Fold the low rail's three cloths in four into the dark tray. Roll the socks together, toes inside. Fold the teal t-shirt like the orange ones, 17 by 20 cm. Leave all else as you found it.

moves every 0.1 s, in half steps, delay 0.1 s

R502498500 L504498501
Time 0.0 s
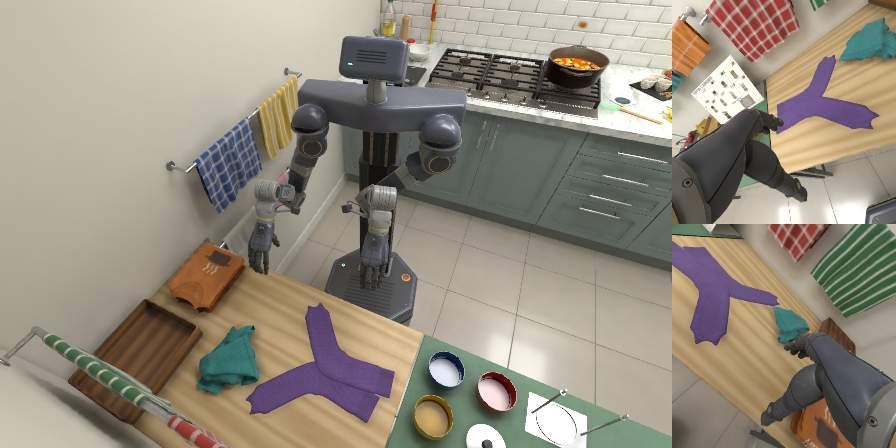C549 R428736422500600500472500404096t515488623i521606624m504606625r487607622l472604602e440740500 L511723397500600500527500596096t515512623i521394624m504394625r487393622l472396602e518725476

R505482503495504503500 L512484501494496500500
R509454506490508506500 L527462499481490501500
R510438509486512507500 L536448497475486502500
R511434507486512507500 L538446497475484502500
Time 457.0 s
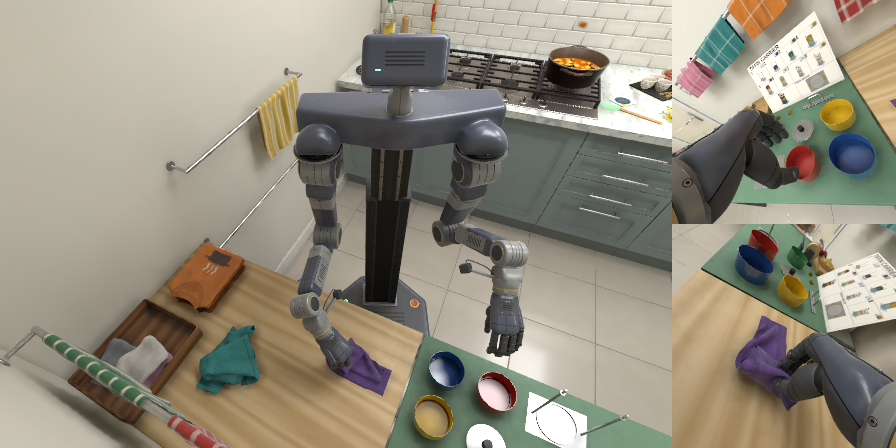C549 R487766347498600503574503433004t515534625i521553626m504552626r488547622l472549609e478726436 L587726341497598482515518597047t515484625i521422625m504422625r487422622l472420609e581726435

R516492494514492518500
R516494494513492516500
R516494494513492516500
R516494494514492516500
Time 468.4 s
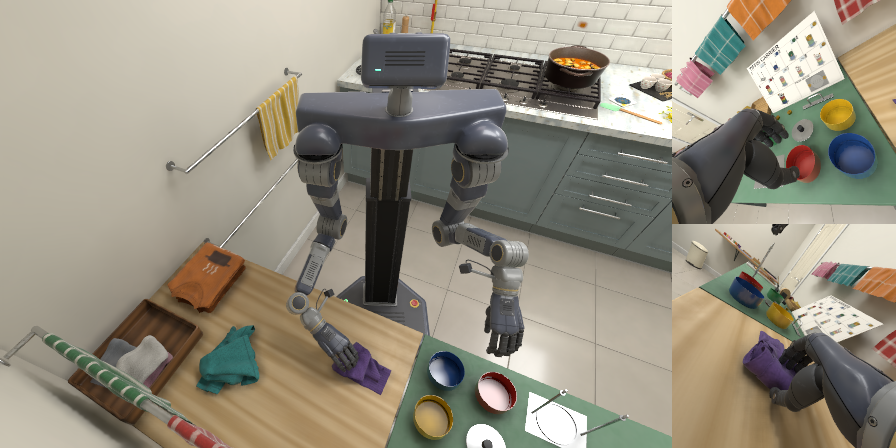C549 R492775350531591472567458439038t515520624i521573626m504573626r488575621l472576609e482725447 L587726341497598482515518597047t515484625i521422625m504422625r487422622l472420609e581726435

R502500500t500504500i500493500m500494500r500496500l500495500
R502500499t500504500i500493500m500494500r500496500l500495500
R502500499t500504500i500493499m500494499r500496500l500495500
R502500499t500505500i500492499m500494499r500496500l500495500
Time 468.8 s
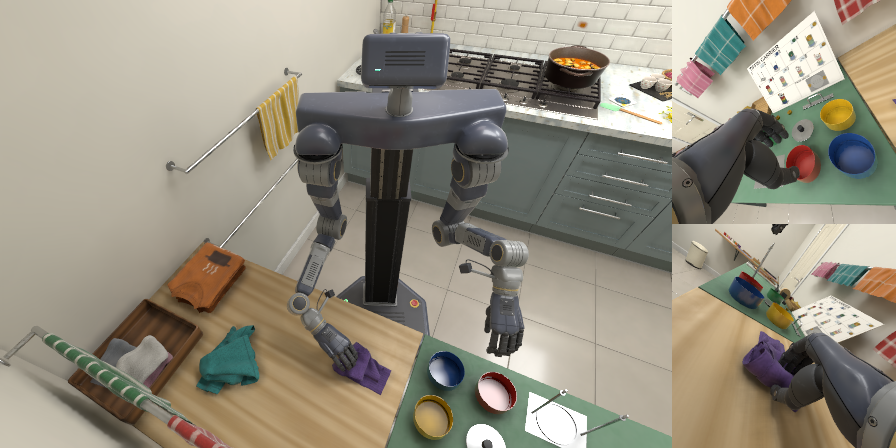C549 R492775349531591472567458439026t515524624i521566626m504565626r488569621l472569609e482725447 L587726341497598482515518597047t515484625i521422625m504422625r487422622l472420609e581726435

Rt500505500i500493500m500494500r500496500l501494500
R502500500t500505500i499494500m500495500r500496500l501494500
R504500501t500505500i499493500m500494500r500496500l500494500
R504502499t500506500i500491499m500494499r500496500l500495500
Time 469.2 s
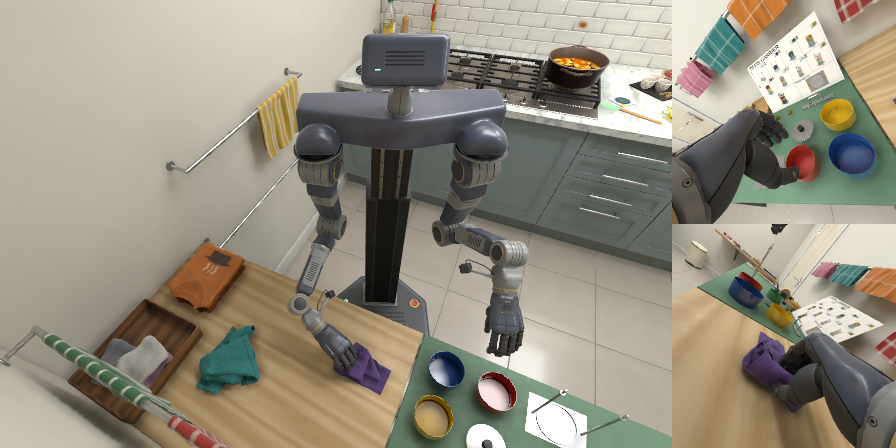C549 R493775349531591471567458439016t515529625i521560626m504560626r488564621l473562609e482725447 L587726341497598482515518597047t515484625i521422625m504422625r487422622l472420609e581726435

Rt500506500i500491499m500493499r500496500l500495500
R502502500t501507499i500490498m500493499r500496500l500494500
R502502500t501504499i499496498m501493499r500496500l500494500
R502504499m501492499r500496500l500494500
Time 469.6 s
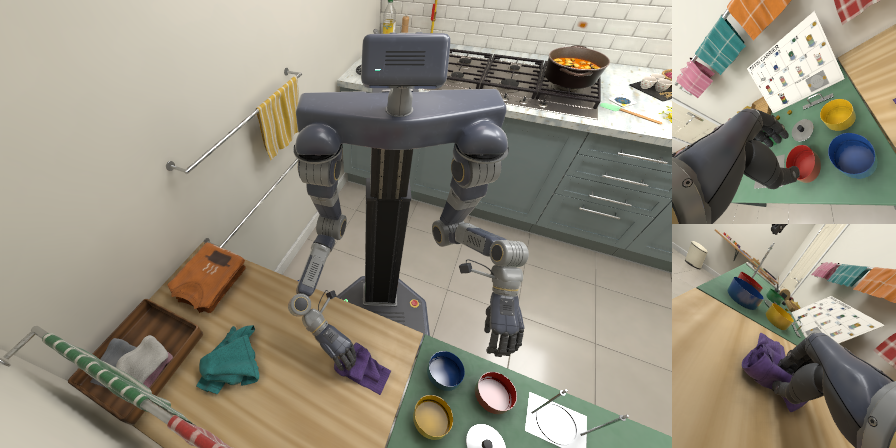C549 R493775348531591471567458439010t514530625i522555627m503555627r488559621l472555609e481725447 L587726341497598482515518597047t515484625i521422625m504422625r487422622l472420609e581726435

Rt501511497i499491497m501496497r500489500l500495500
R502504500t501518495i499487496m500495496
R502504500t502523493i499485495m500494496
R502504500
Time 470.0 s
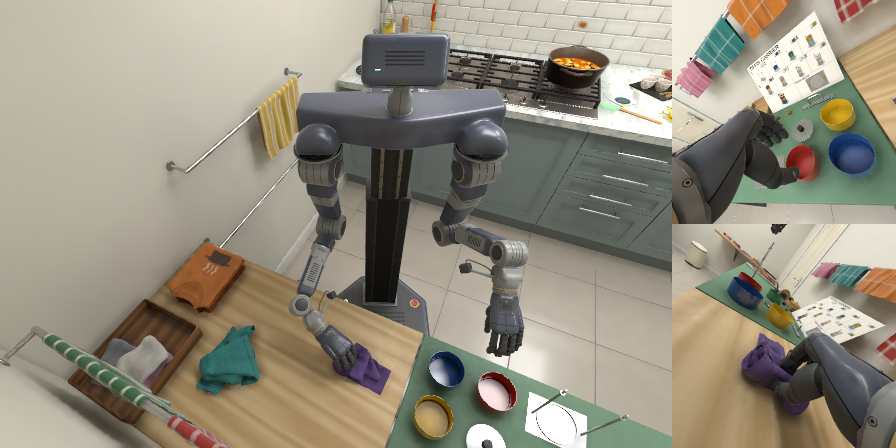C549 R494775348531591471567458439008t515531625i521554626m504553626r487550622l472549610e481725447 L587726341497598482515518597047t515484625i521422625m504422625r487422622l472420609e581726435

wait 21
R500504502
R495502505502496500500
R487500509505494503500
R485498511507494506500
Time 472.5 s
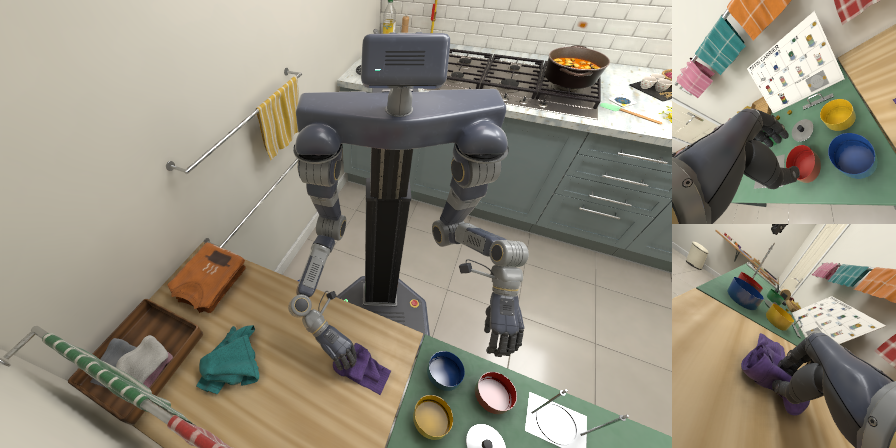C549 R493775348531591472568458440007t515532625i521554627m503553626r487550622l472549610e481725446 L587726341497598482515518597047t515484625i521422625m504422625r487422622l472420609e581726435

R483496510506494508500t502522493i498485495
R483496510504494507500
R485494509507494506500
R493488504510496511500m501494497
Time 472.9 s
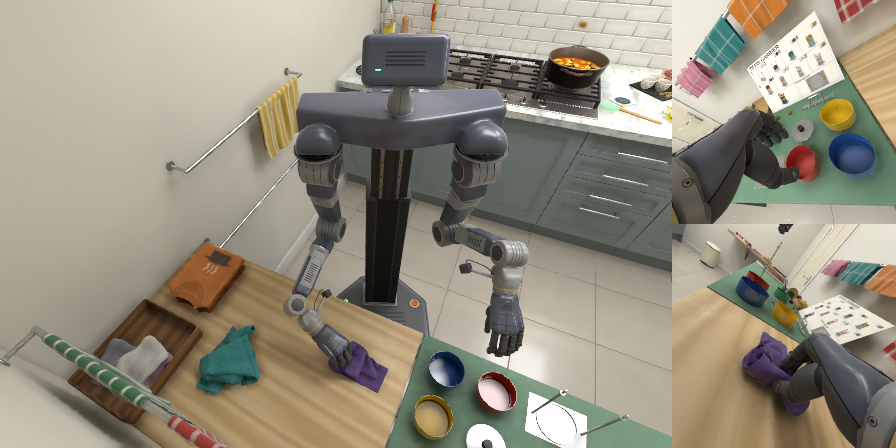C549 R490774350528593477573464442006t515532625i520554627m503553625r487549622l472549610e481726444 L587726341497598482515518597047t515484625i521422625m504422625r487422622l472420609e581726435

R502482499513496516500
R509480496514496518500
R512480495512496518500
R514484495512494518500
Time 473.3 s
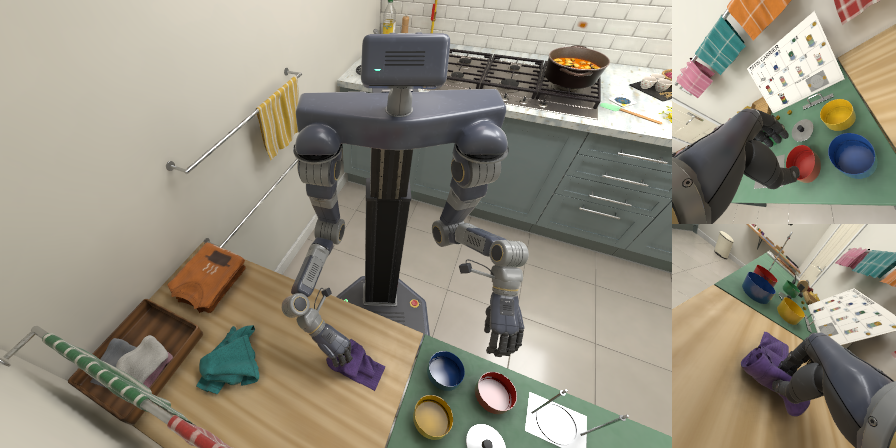C549 R490771350519597487578477441006t515532625i520553626m504552625r487549622l472549610e480726442 L587726341497598482515518597047t515484625i521422625m504422625r487422622l472420609e581726435

R516486494512494518500
R517486492512494518500
R517488492512494518500
R516488494512494518500
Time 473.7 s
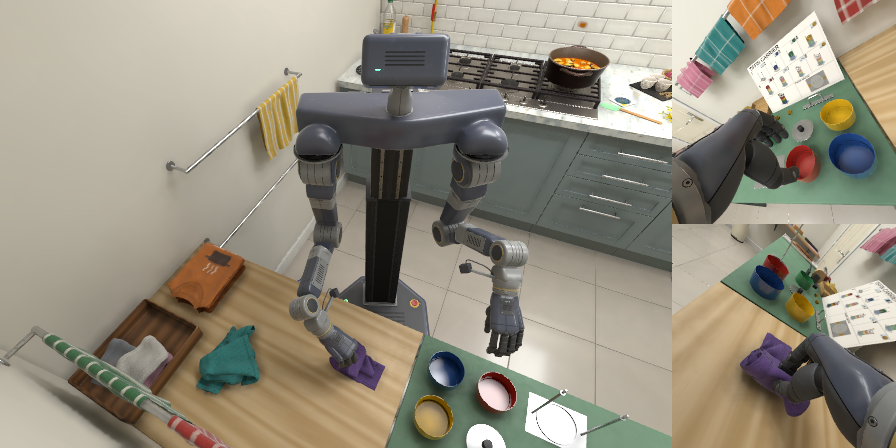C549 R492768349505600496582493444006t515532625i520553626m504552625r488549622l472549610e478726437 L587726341497598482515518597047t515484625i521422625m504422625r487422622l472420609e581726435

R518488494512494518500
R521490491512494519500
R523492489512494519500
R525494490512494519500
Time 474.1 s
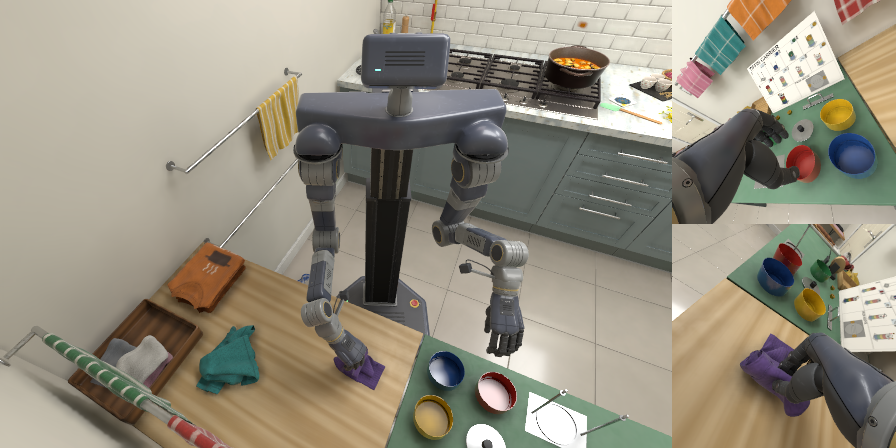C549 R496766347491599506585511448006t515532625i520553626m504552625r488549622l472549610e477726430 L587726341497598482515518597047t515484625i521422625m504422625r487422622l472420609e581726435

R525494490512494519500t502523492i500486495
R525494490512494519500
R525496492511494521500
R523498491510494519500
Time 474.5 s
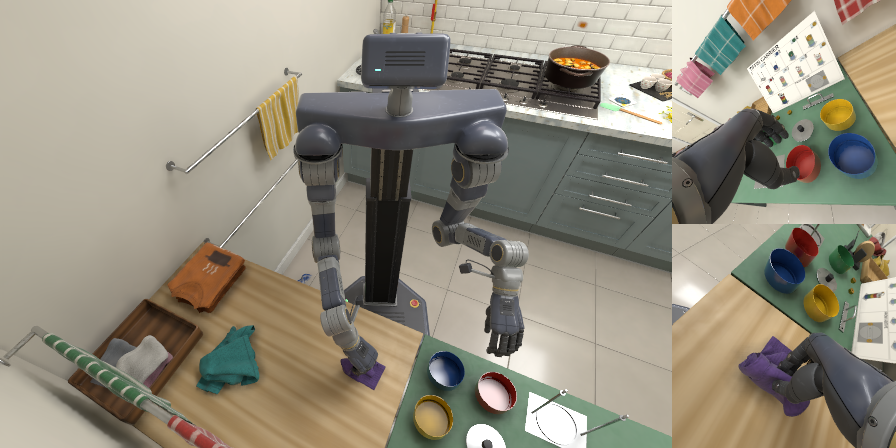C549 R501764345476596514584528453006t515531625i521552626m504552625r488549622l472549610e477724420 L587726341497598482515518597047t515484625i521422625m504422625r487422622l472420609e581726435

R520502493508494517500
R520504493508494517500
R520504493508494517500
R520502493508494517500
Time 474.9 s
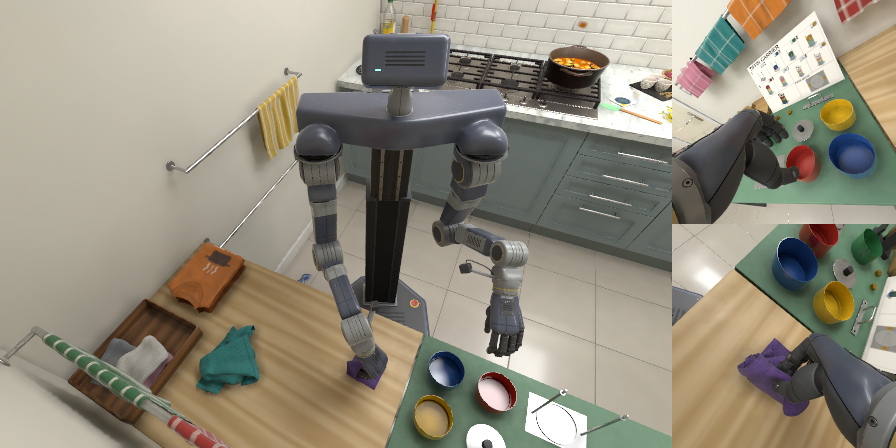C549 R505765343461590519581543460006t515531625i522552626m504552625r488549622l472549610e479722411 L587726341497598482515518597047t515484625i521422625m504422625r487422622l472420609e581726435

R520502493508494517500
R520504493508494517500
R520504495508494517500
R520508495506494516500
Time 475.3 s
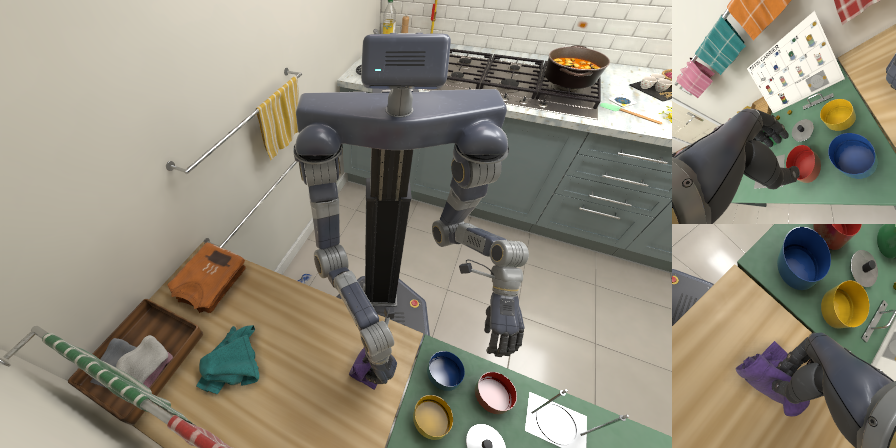C549 R509766341449583523576556467006t515531625i522552626m504552625r488549622l472549610e482718403 L587726341497598482515518597047t515484625i521422625m504422625r487422622l472420609e581726435

R520512493506496516500
R518512492506496516500
R518512494506496516500
R520514495506496516500
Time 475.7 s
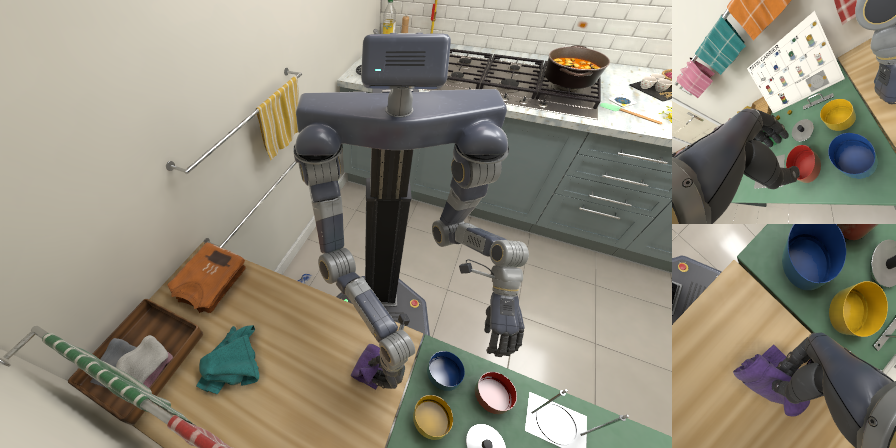C549 R513768339438574525569567473006t515531625i522552626m504552625r488549622l472549610e487713396 L587726341497598482515518597047t515484625i521422625m504422625r487422622l472420609e581726435

R518512494504496516500
R511506497502496509500
R502502500501498502500
hold
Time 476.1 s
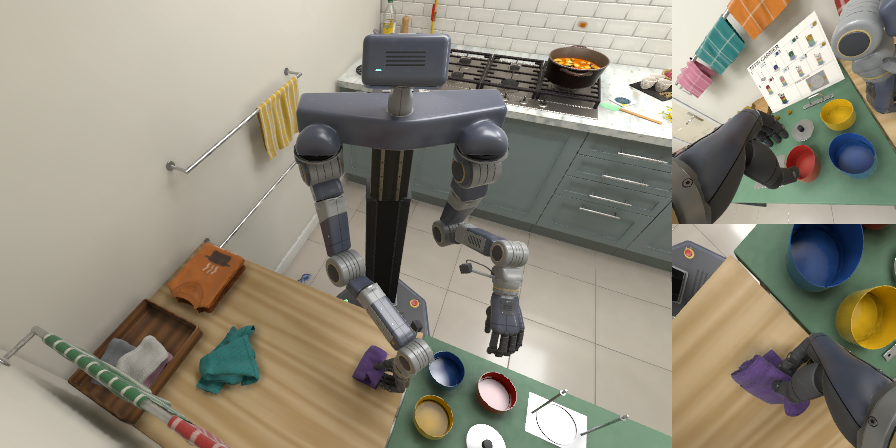C549 R517770338429566526562575478005t515531625i522552626m504552625r488549622l472549610e493708390 L587726341497598482515518597047t515484625i521422625m504422625r487422622l472420609e581726435

hold
R500498502
hold
hold
hold
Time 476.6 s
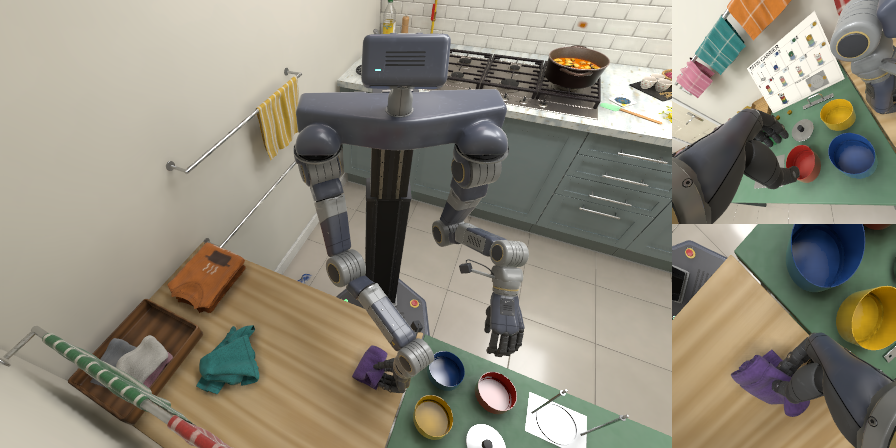C549 R517770338429566526562575478005t515531625i522552626m504552625r488549622l472549610e493708390 L587726341497598482515518597047t515484625i521422625m504422625r487422622l472420609e581726435

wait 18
R502500500499500498500
R507502498
R509502496497500497500
R509502496497500495500
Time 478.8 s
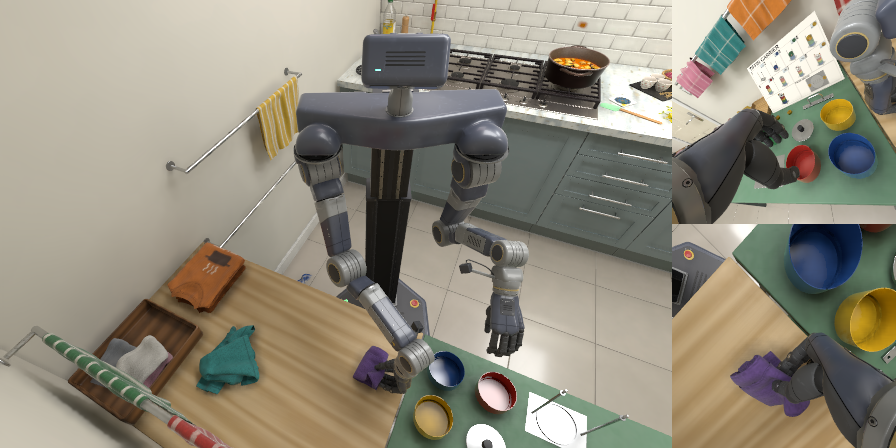C549 R518771337430567526563574477005t515531625i522552626m504552625r488549622l472549610e493708390 L587726341497598482515518597047t515484625i521422625m504422625r487422622l472420609e581726435

R507502498499500496500
R507502498499500496500
R509502498497500495500
R509502498
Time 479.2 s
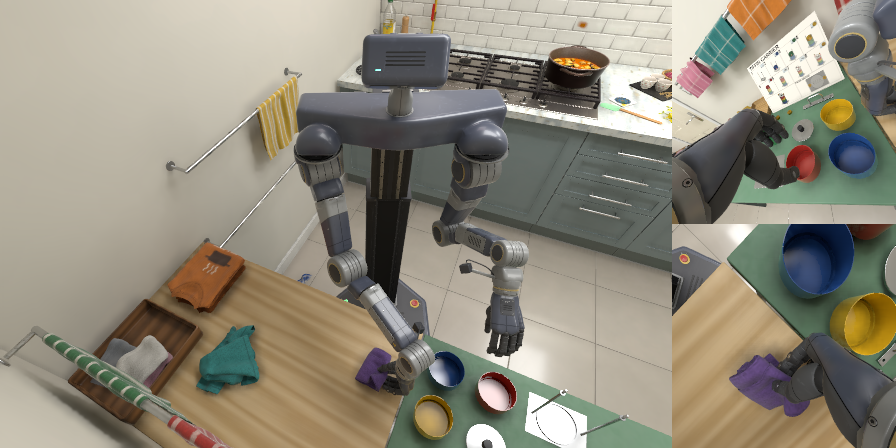C549 R520771336433570525565572476005t515531625i522552626m504552625r488549622l472549610e494707389 L587726341497598482515518597047t515484625i521422625m504422625r487422622l472420609e581726435

R504502501499500498500
hold
hold
hold
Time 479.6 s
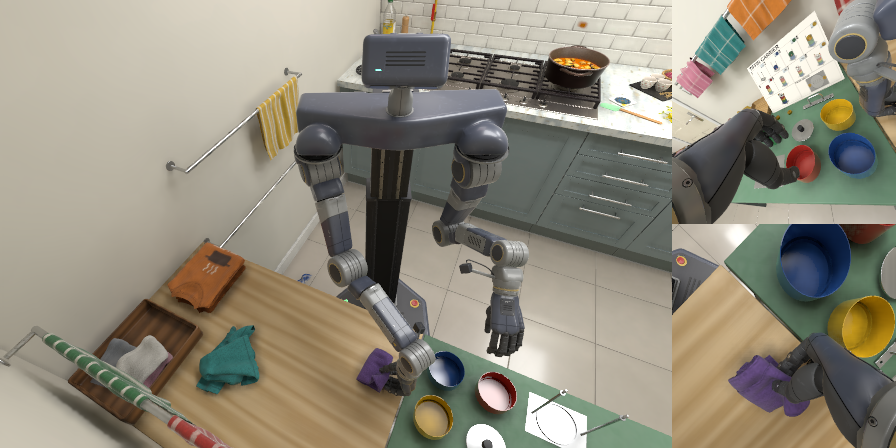C549 R521772335434571524567571475006t515531625i522552626m504552625r488549622l472549610e494707390 L587726341497598482515518597047t515484625i521422625m504422625r487422622l472420609e581726435

hold
hold
R498498501
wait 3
R500498502t501521493i499490496m500497498r499500500l500502500
R502498500499500498500t500509496i499502499m500506500r499508501l498510501
Rt500496499i499515500m500512500r500518500l499523501
R500498502t500492499i499517500m500516500r500520499l501521500
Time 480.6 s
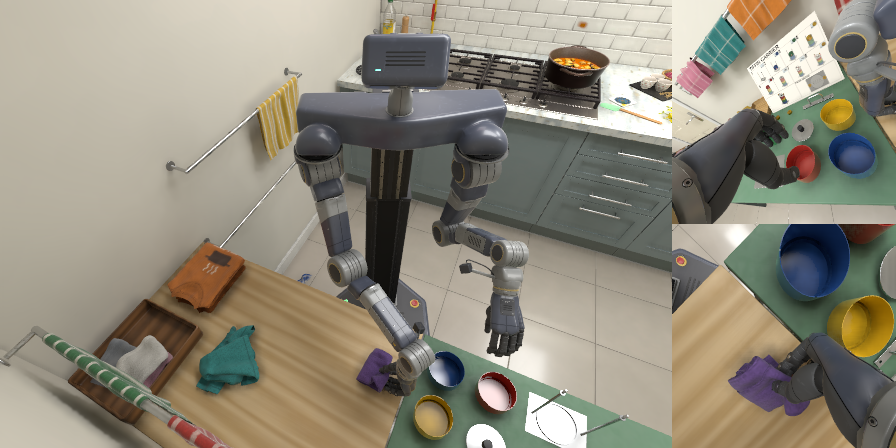C549 R521772335434571524567570475007t515531625i522551626m504554625r487551622l471552610e494707390 L587726341497598482515518597047t515484625i521422625m504422625r487422622l472420609e581726435

R502496500500500498500t500490500i500517499m500514501r501514499l502511499
R502496500499500498500i500510499m500508501l501505499
R502498500499500498500t500498500i500504499
hold
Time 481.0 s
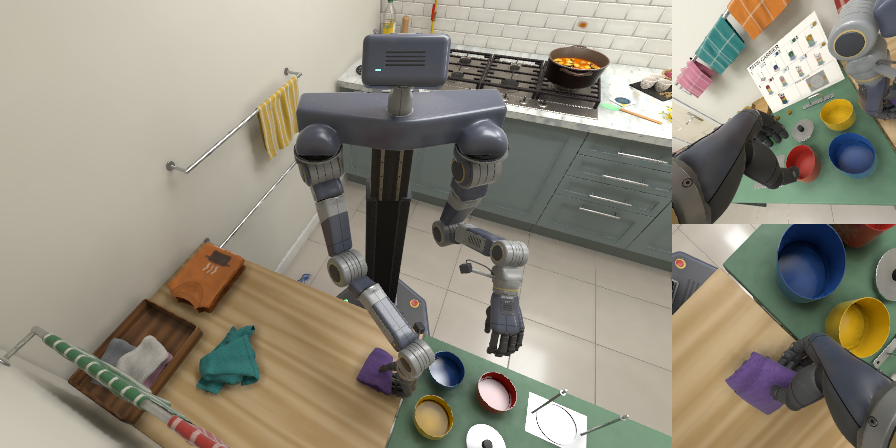C549 R522771335435572524568569475034t515522624i521571626m504571626r487571622l472572610e494708390 L587726341497598482515518597047t515484625i521422625m504422625r487422622l472420609e581726435

R500496500499500498500i500499500
hold
R501498502499500498500
R502498500499500496500
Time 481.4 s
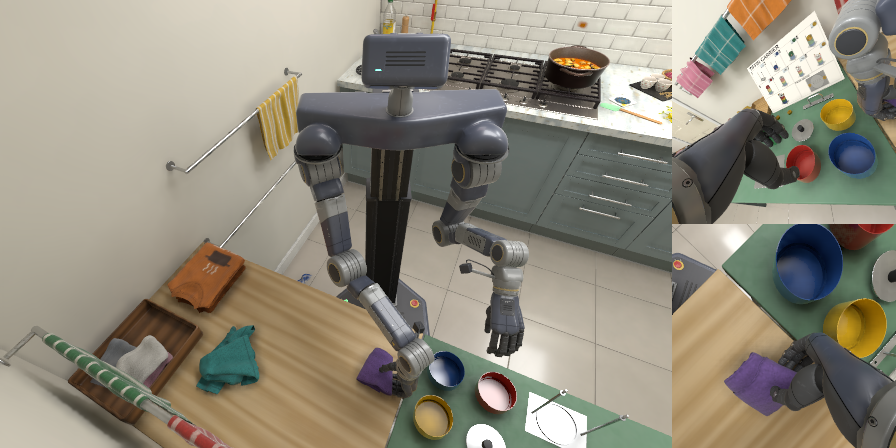C549 R522771335436573523569568474034t515522624i521571625m504571626r488571622l472573610e494708390 L587726341497598482515518597047t515484625i521422625m504422625r487422622l472420609e581726435

R504492499498500491500
R504486499495500486500
R504486499494502484500
R506488500494502482500
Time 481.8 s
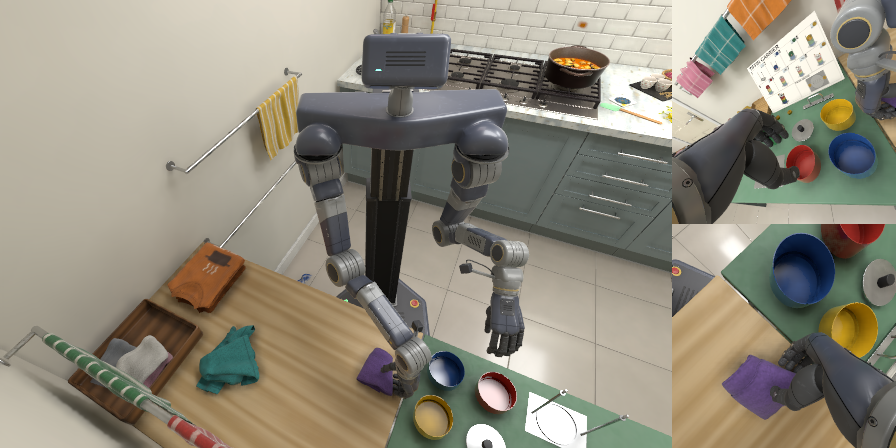C549 R524770334441578521573563473034t515522624i521571625m504571626r488571622l472573610e492709391 L587726341496598482515518597047t515484625i521422625m504422625r487422622l472420609e581726435

R506486500494500482500
R504486499492500483500
R498482501492502483500
R488478505492504482500
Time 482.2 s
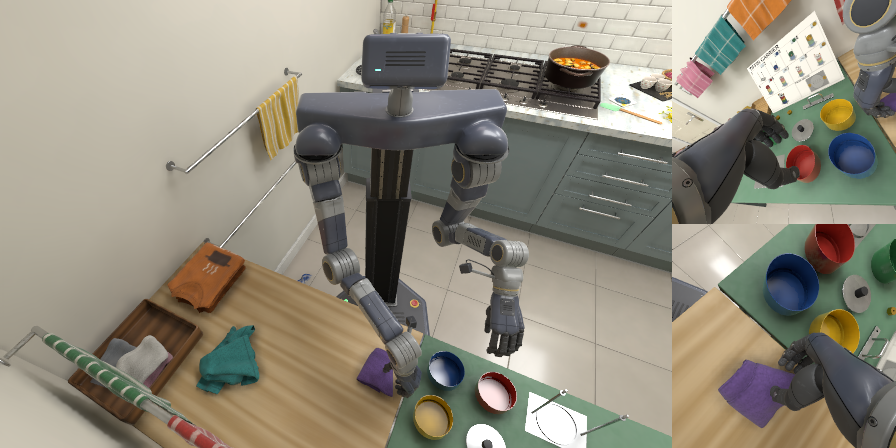C549 R526767333452586518581551470034t515522624i521571625m504571626r488571622l472573610e489713395 L587726341497598482515518597047t515484625i521422625m504422625r487422622l472420609e581726435

R485478509492506482500
R485478509492506483500
R486478507492504483500
R486478507492504482500
